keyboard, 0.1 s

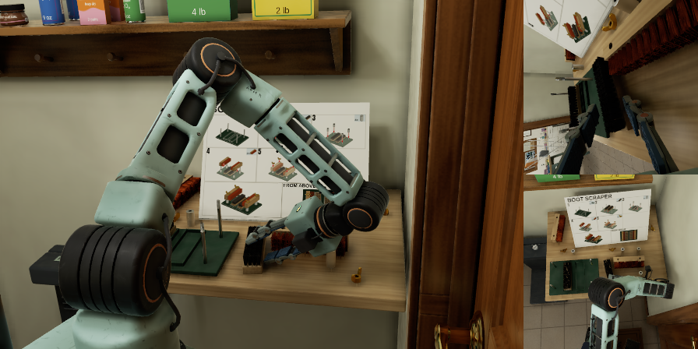R -19 549 1037, -65 54 54, 61 79 -4, 47. Base. Camera 1414, -2 35 94, 100 5 0

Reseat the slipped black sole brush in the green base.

-
